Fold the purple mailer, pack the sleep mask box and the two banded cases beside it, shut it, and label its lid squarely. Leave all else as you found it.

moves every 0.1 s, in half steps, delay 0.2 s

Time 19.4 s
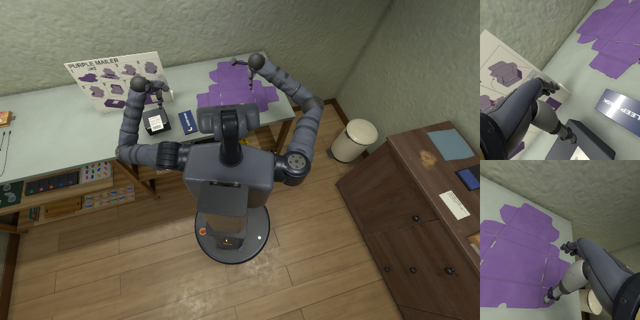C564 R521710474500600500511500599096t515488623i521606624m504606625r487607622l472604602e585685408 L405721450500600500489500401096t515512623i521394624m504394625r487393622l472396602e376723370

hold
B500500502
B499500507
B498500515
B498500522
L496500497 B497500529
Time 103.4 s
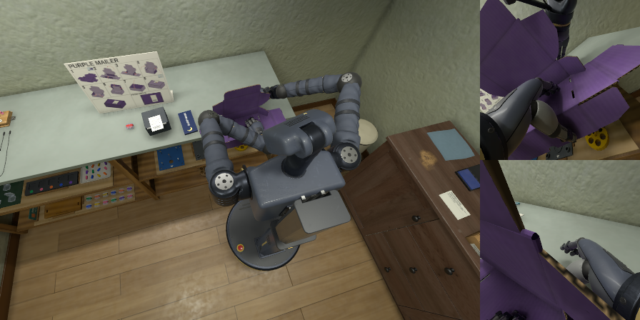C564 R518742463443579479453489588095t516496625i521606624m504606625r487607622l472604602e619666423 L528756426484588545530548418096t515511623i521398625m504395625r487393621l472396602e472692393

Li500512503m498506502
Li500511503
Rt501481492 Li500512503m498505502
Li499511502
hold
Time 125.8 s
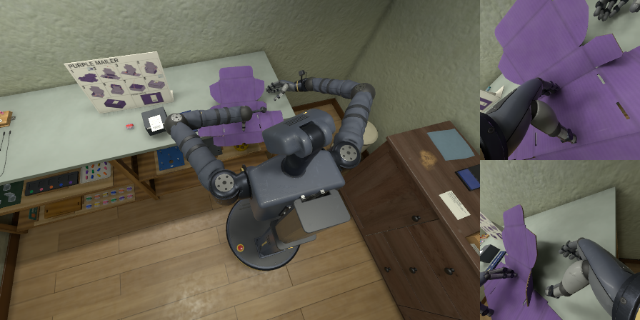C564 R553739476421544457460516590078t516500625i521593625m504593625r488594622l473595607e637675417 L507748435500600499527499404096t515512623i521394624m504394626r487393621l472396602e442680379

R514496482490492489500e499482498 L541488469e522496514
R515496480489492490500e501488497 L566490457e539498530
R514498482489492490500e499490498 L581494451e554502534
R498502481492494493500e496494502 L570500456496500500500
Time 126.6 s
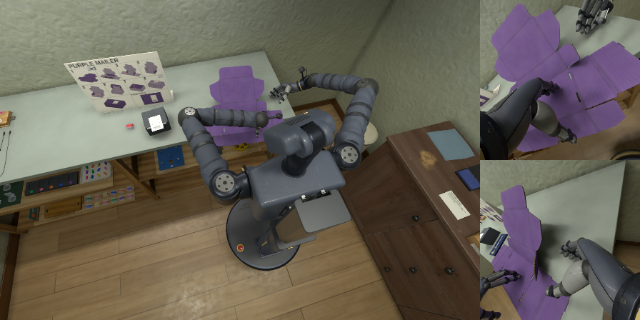C564 R557739468432547443454534582078t516500625i521593625m504593625r488594622l473595607e636668417 L526747423500600497527497404096t515512623i521394624m504394626r487393621l472396602e454681387

R492502497 L500524500495500498500
R499502503 L500526500m501500501
L498526501492500497500
L498526501
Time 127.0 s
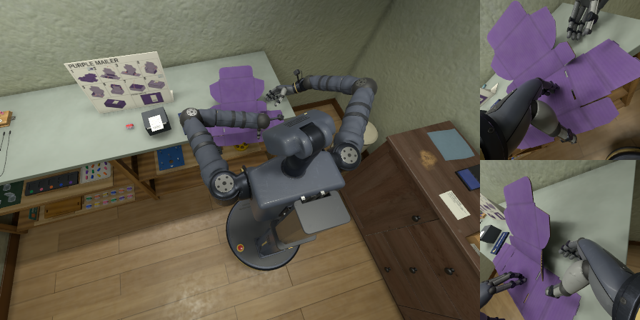C564 R552740464433547443454534582078t516500625i521593625m504593625r488594622l473595607e635668418 L527749422501600497527497404096t515512623i521394624m503394624r487393621l472396602e456682387

hold
Lm502499503
Lm503499503
L497524499488502497500
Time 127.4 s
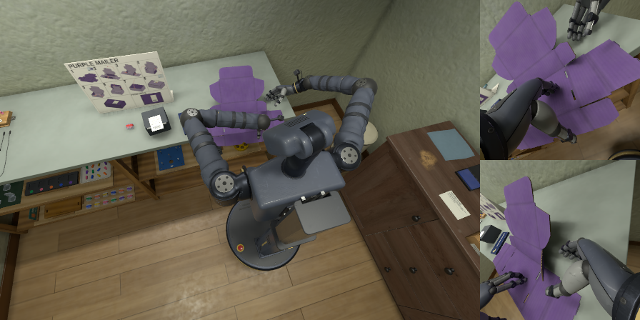C564 R552740464433547443454534582078t516500625i521593625m504593625r488594622l473595607e635668418 L527749423501600498527498404096t515512623i521394624m503394624r487393621l472396602e456683388

Lm503498503
R499504507
R500506509
Lm503498502
hold
R498504505
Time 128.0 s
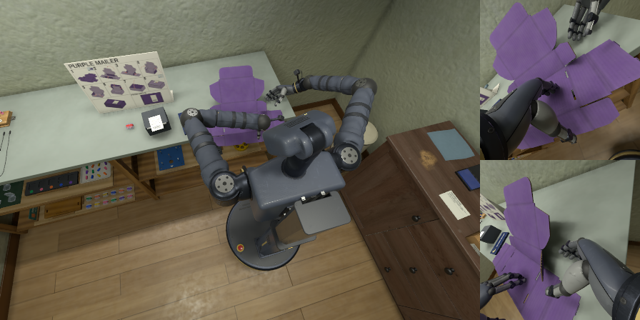C564 R552740465433547443454534582078t516500625i521593625m504593625r488594622l473595607e634669418 L527749422500600498527498404096t515512623i521394624m503394625r487393621l472396602e456682388

hold
hold
Rl499500500 Lm503497502
hold
Lm504497502
Lm504497501
hold
hold
Rl500502499
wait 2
Lm504496501
hold
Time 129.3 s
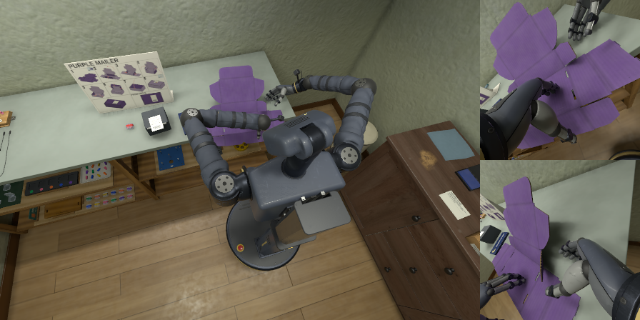C564 R552740465433547443454534582078t516500625i521593625m504593625r488594622l473593608e634669418 L527749422500600498528498404096t515512623i521394624m504394625r487393621l472396602e456682388

hold
hold
hold
hold
Lm503496500
hold
hold
hold
hold
hold
Lm503496502
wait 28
Lm504495501
hold
hold
hold
hold
hold
hold
hold
hold
hold
Lm503495501
hold
hold
hold
hold
hold
hold
hold
R478504491500514500500
R457504479500526500500
R441504477500518500500
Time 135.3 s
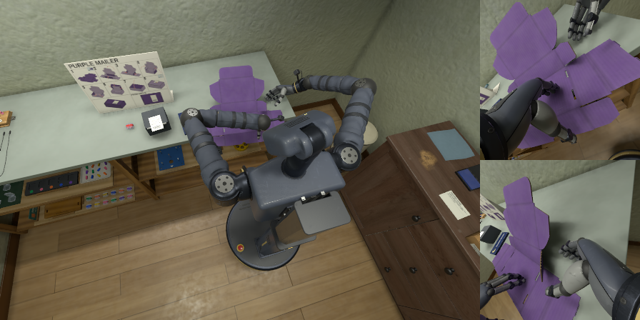C564 R551740465432547444455534583078t516500625i521593625m504593625r488594622l473593608e634669418 L527749422500600498528498404096t515512623i521394624m504394625r487393621l472396602e456682388

R437504488
R458506496
R486504502
hold
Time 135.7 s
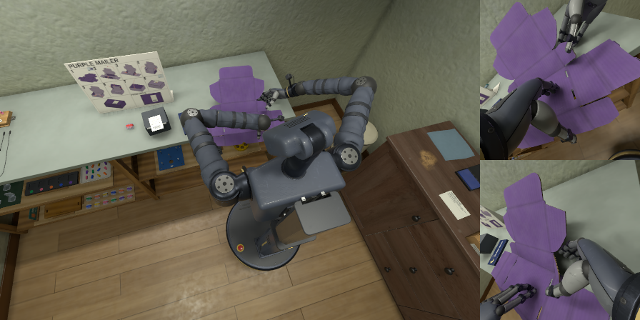C564 R539740460427547451464534587078t516500625i521593625m504593625r488594622l473593608e633667418 L527748422500600498528498404096t515512623i521394624m504393625r487393621l472396602e456682388

hold
Lm504496500
hold
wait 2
R497506488499502503500t499505500i500494500m500493500r500493500l499492501
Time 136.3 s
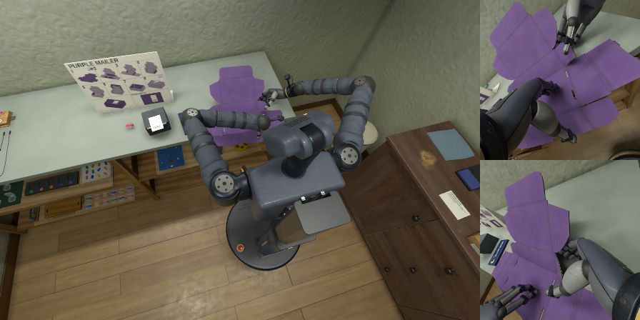C564 R538740460427547451464534587078t516500625i521593625m504593625r488594622l473593608e632667418 L527749422500600498528498404096t515512623i521394624m504393625r487393621l472396602e456682388

R492506475502500504500t499511500i500488500m500488500r500488500l499487501
R492506479509494505500i500489500m500488500r500488500l500488501
R493506490514488507500t500510500i500502500m500488500r500488500l500489500
R494508496516486506500t500509500m499488500r500488500l500488500 Lm503496502
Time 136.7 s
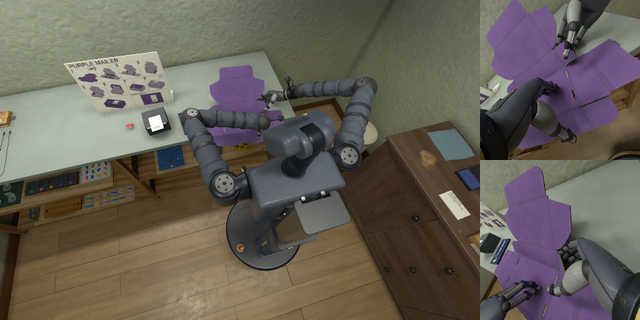C564 R537740456426547452463531588063t515507625i521586625m504584625r488585622l473582609e634667418 L527749422500600498528498404096t515512623i521394624m504393624r487393621l472396602e456682388

R492506497516486506500t500509500m499488500r500488500l500489500
R493506499517484507500t500510500m500501500r500488500
R493508494517482507500t500511500m501503500r500495500l500495500
R491510495519482507500t500511500r500495500
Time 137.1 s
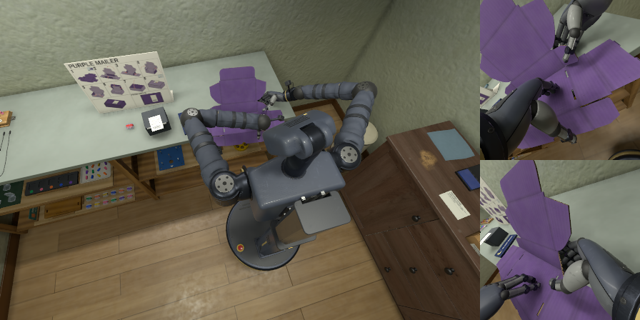C564 R536741455428550451454518587048t515518625i521590625m503572625r488570622l473568609e637673417 L527749422500600498528498404096t515512623i521394624m504394625r487393621l472396602e456682388

R490508498520484508500t501506498i500496500m501496500r500510500l500511500
R490508498515482508500t501504498i500495500
R490508498512480507500t501502498i500495500 Lm504495501
R489508501510480506500t500503499m500499501
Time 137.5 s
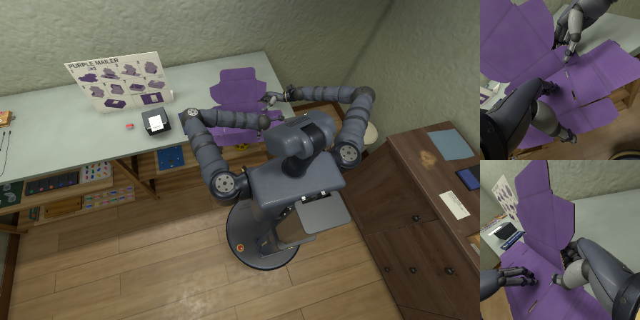C564 R536742454432553450443503582036t515529624i521588625m504572624r488571622l473572610e638679417 L527749422500600498528498404096t515512623i521394624m503394625r487393621l472396602e456682388

R487508502508480507500t500503499i500498500m500499501 Lm505495501
R488508503507480506500t500504499i500498500
R488506503504482503500t500504499i500498500
R487506506502484504500t500504499i500498500m500502501
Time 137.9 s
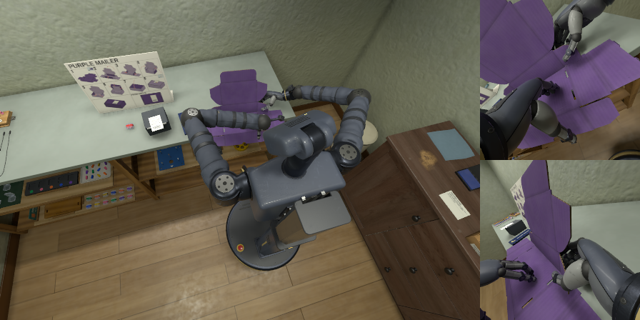C564 R536742455436555446433493574028t516532622i521584625m504566623r488576622l473577609e637683418 L527749422500600498528498404096t515512623i521394624m504394625r487393621l472396602e456682388

R486506507502482504500t500504499i500498500
R486506507502482504500t500504499i500498500
R486504507503484505500t500504498i500497500
R486504509503484505500t500504499m500505503
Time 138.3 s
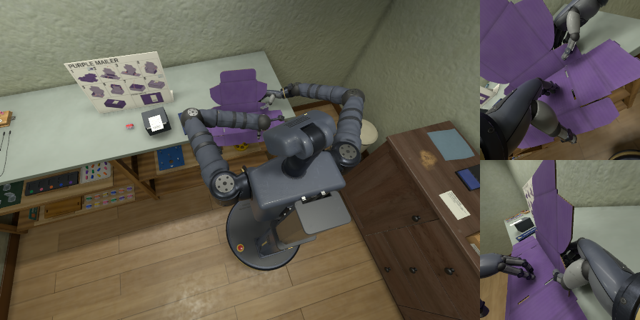C564 R535743456441555441425489565021t516536621i521582625m504562621r488576622l473577609e632686420 L527749422500600498528499404096t515512623i521394624m504394625r487393621l472396602e456682388

R486502509503482505500t501509498i500492499m500500503r500496500l500496500
R486502509504484505500t501509498i500491499m500496501r500494500l500494500
R493504508502486504500t500509497i501491499m500493499r500493500l500494500
R496504506501490502500t500509497i501492499m500494499r500494500l500495500
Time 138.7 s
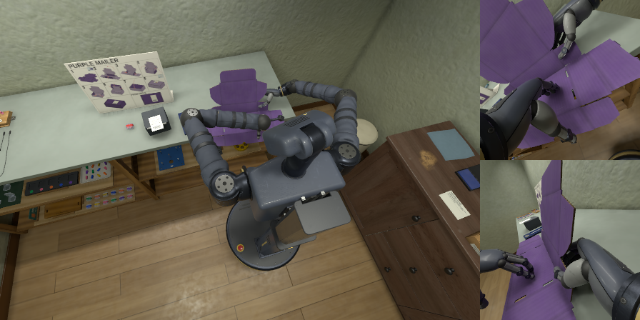C564 R533743457447555436418484555012t517543620i520577625m504564624r488574622l473575609e625689422 L527749422500600498528498404096t515512623i521394624m505394625r487393621l472396602e456682388

Rt499511496i501491499m500495499r500496500l500496500
Rt499512495i501490498m501496499r500497500l500497500
Rt499514494i501489498m501496499r500497500l500497500
Rt499515494i501487498
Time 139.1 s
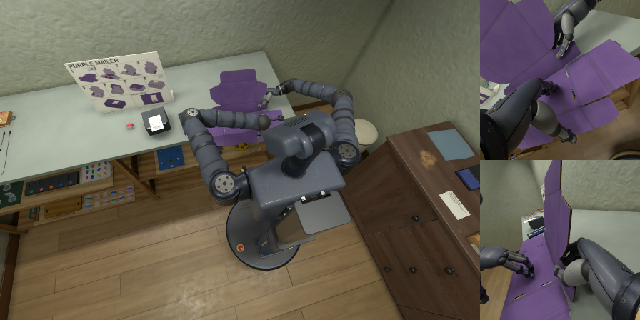C564 R533743458449555434415483551006t518545620i520575625m504556623r488567622l473569609e621690423 L527749422500600498528499404096t515512623i521394624m504393625r487393621l472396602e456682388

Rt499516492m500496499l500498500
Rt499517491i501486497r500498500l500498500
Rt499519491i501485497m500494499
Rt499519490i501484497m500494498 Lm503496500
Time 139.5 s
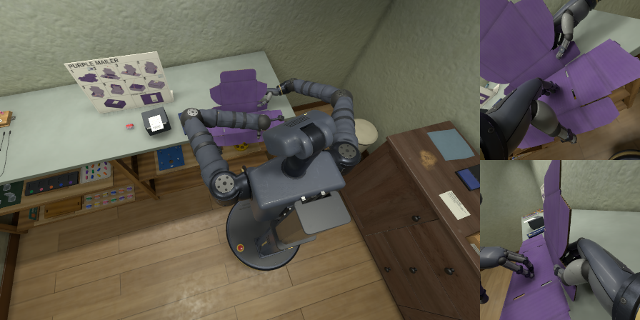C564 R533743458449555434416483551004t518546620i520574625m504555623r488564622l473566609e621690423 L527749422500600498528499404096t515512623i521394624m504393625r487393621l472396602e456682388

Rt499521489i500483496r500499500l500499500
Rt499522488i500482496m500493497r500498500l500498500 Lm503496501
Rt498518492i501485497m501495498
Rt497513494i501488498m501496498
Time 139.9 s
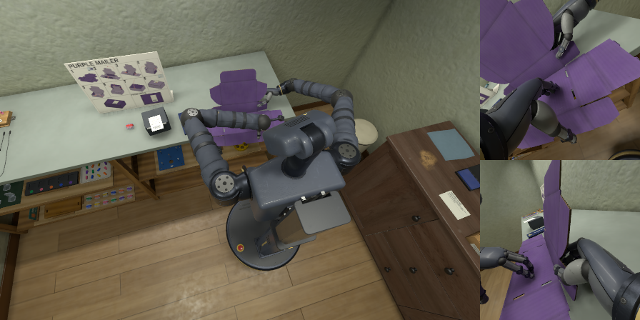C564 R533743458449555434416483551003t519546621i520574625m504554624r488562622l473565609e621690423 L527749422500600498528498404096t515512623i521394624m504393624r487393621l472396602e456682388

Rt496509496i501491499m501497499
Rt494505498i501494499m500498499
Rt494501499i501496499m500499499
Rt493499500i501498500m500501500
Rt494498500i502499500
Rt495502499
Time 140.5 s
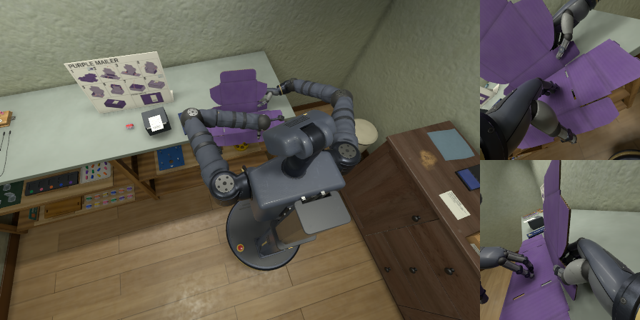C564 R533743458449555434416483551004t518545622i520573625m504554624r488561622l473563609e621690423 L527749422500600498528498404096t515512623i521394624m504393625r487393621l472396602e456682388

Rt496505498i501497500
Rt496508497m500499500
Rt496509497i501496500
Rt496508497
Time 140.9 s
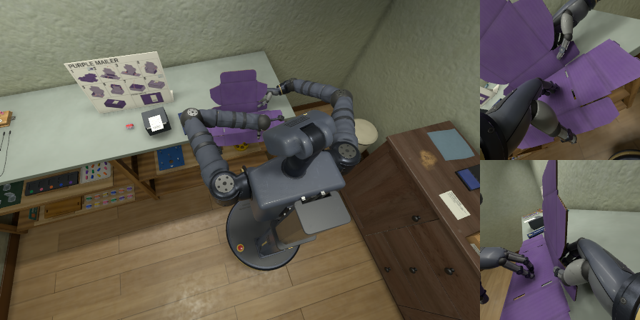C564 R533742458449555434415483550007t517542622i520573625m504555624r488561622l473563609e621690423 L527749422500600498528498404096t515512623i521394624m504393625r487393621l472396602e456682388

Rt496505498i501497499 Lm504496502
Rt496502499i501498500m500500501
Rt496500500i501500500m500501501
Rt497499500
Rt498498500i501501500
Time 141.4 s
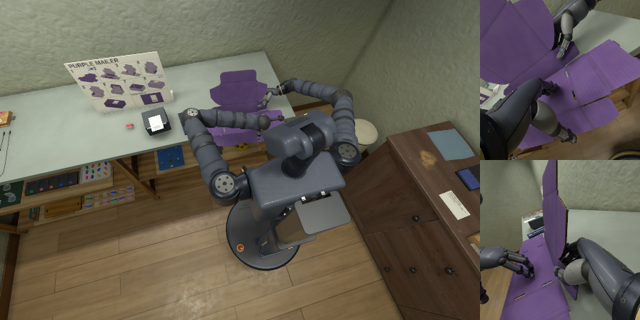C564 R533742458449555434415483551006t517543622i520573625m504555625r488561622l473563609e621690423 L527748422500600498528499404096t515512623i521394624m504393626r487393621l472396602e456682388

Rt498498501
Rt498498501 Lm504496500
Rt499502499i501500500
Rt500501499
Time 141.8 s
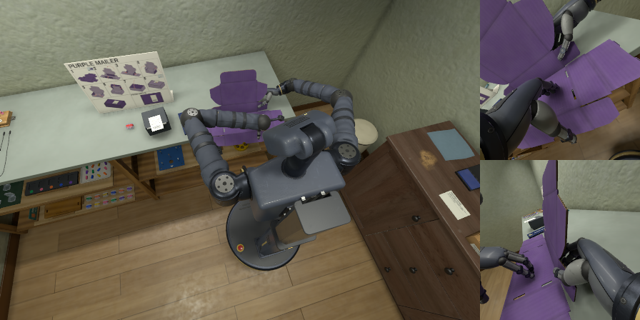C564 R532743458449555434415483550010t516540623i521574625m504556625r488561622l473563609e621690423 L527748422500600499528499404096t515512623i521394624m504394626r487393621l472396602e456682388

hold
Rt500502499
Rt500507498i500499500m500499500
Rt501511496i500496500m500498499
Rt501511496
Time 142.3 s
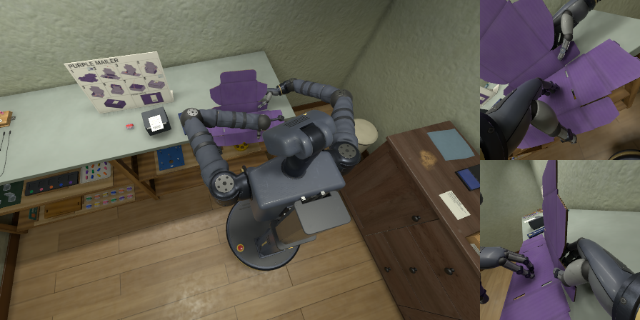C564 R532743458449555434415483550010t516540623i521574625m504556625r488561622l473563609e621690423 L527749422500600498528498404096t515512623i521394624m504393625r487393621l472396602e456682388

Rt500508497
Rt499505498i500498499
Rt499503499i501499500m500499500
Rt499501500i501500500m500501500
Rt499503499i501499500
Rt499502499
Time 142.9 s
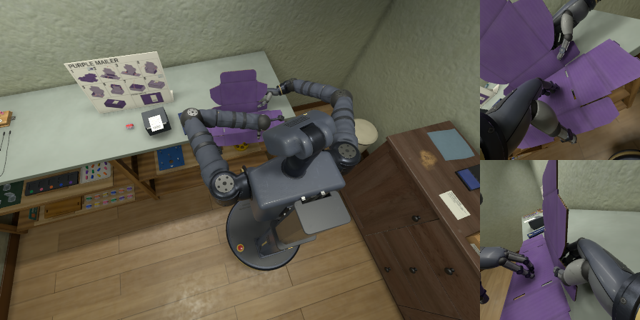C564 R532743458449555434415483550008t516542622i520574625m504555625r488561622l473563609e621690423 L527749422500600498528498404096t515512623i521394624m504393625r487393621l472396602e456682388

Rm500499500 Lm504497502
Rt499504499
Rt500507498i500497500
Rt500508497
Rt500505498i500498500l499499500
Rt499502499i501499500
Rt499500500
Rt499499500i501500500m500501500
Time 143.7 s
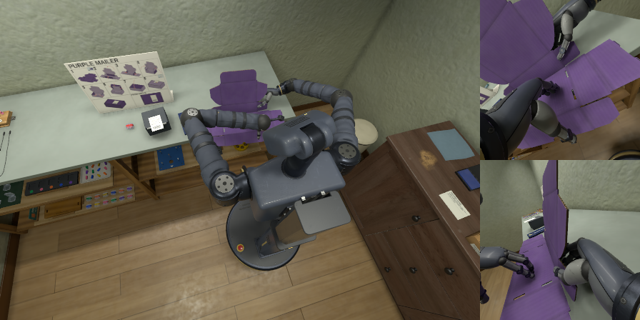C564 R532743458449555434415483550008t516542623i520574625m504555625r488561622l472563609e621690423 L527748422500600498528499404096t515512623i521394624m504394626r487393621l472396602e456682388

Rt499499500 Lm504496501
Rt499498500
Rt499502500
Rt500507498i500498500m500498500
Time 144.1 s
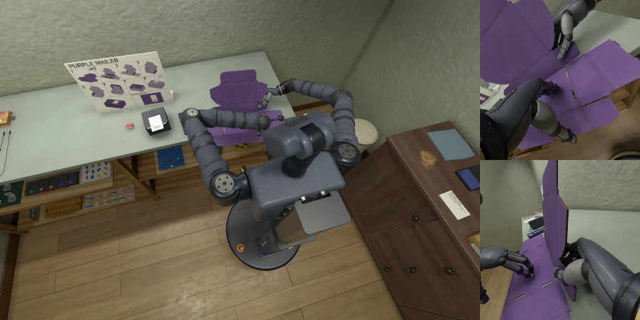C564 R532743458449555434415483550010t516540623i521574625m504556625r488561622l472562609e621690423 L527748422500600499528499404096t515512623i521394624m504394626r487393621l472396602e456682388

Rt501512496i500496500m500497499
Rt500509497m500498499 Lm504496500
Rt500504499i501498500r500499500
Rt499501500i501499500m501500500
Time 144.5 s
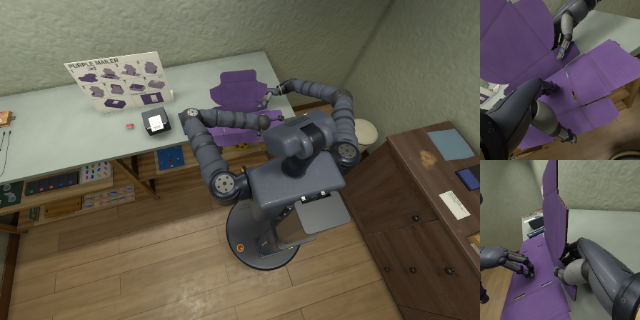C564 R532743458449555434415483550007t517542623i520574625m504555625r488561622l472562609e621690423 L527749422500600498528499404096t515512623i521394624m504394625r487393621l472396602e456682388

Rt499500500i501500500m500501501
Rt499499500
Rt499499500
Rt499498500 Lm504497502
hold
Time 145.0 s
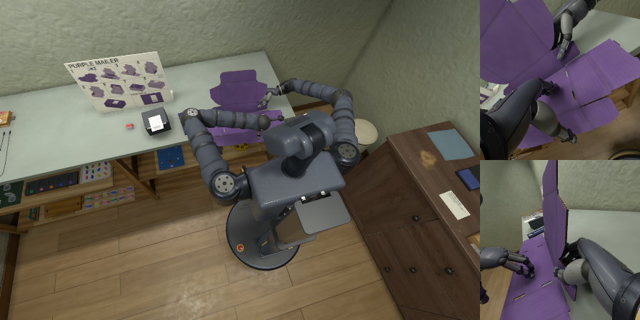C564 R532743458449555434415483550009t516541623i521574626m504556625r488560622l472562609e621690423 L527749422500600498528498404096t515512623i521394624m504393624r487393621l472396602e456682388

hold
R500504500500496500500t499499501
R501504497500492500500t499499501
R501504497498488501500
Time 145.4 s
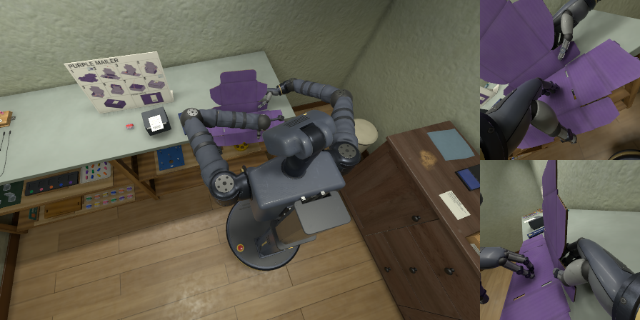C564 R532743458449555434415483550011t516539623i521574625m504556625r488560622l472562609e621690423 L527749422500600498528498404096t515512623i521394624m504394625r487393621l472396602e456682388

R498506496498484501500
R498506496500482500500
R497506499500482500500
hold
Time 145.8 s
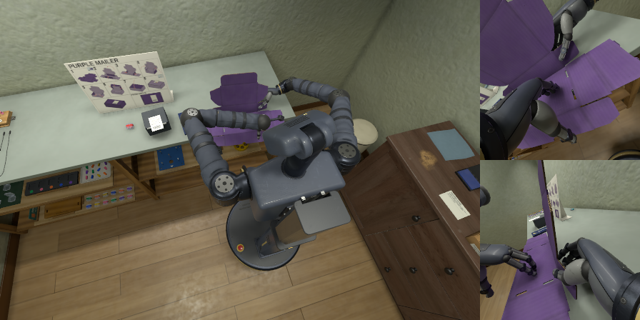C564 R533742457454555430412482544013t515538624i521575626m504557626r488560622l472562609e618691424 L527749422500600498528498404096t515512623i521394624m504394625r487393621l472396602e456682388

R498506501497494499500
R500506500
hold
hold
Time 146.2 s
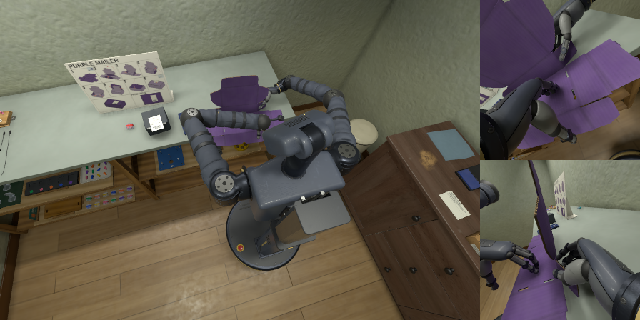C564 R533742456460555427409482537013t515538624i521575626m504557626r488560622l472562609e613692424 L527749422500600498528498404096t515512623i521394624m504394625r487393621l472396602e456682388

hold
hold
hold
Lm503496501
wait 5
R501506502500500500500
R502506508498506501500t500497500i500500499m500502500r500502500l500502500
R504508514496514500500t499488501i500502500m500511501r500510500l500509501
R507506510495520498500t500480500i500503500m500515500r500517500l499513501
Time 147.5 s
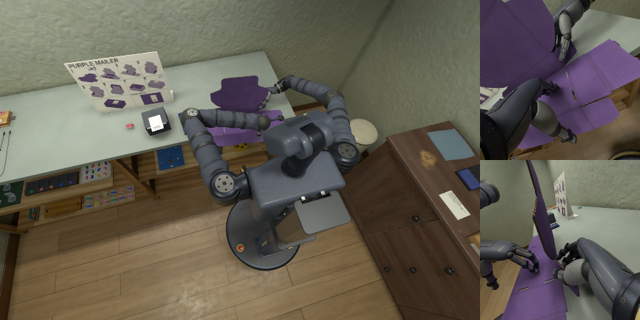C564 R533742456460555427409482537013t515538624i521575626m504557626r488560622l472562609e613692424 L527749422500600498528498404096t515512623i521394624m504394625r487393621l472396602e456682388

R507504501496522497500t500481499i500503500m500518499r500513500l500513500
R506502495496522495500m500513499r500510500l501511499
R508502494496522495500t500494500i501501500
R506504495497522495500 Lm503496502
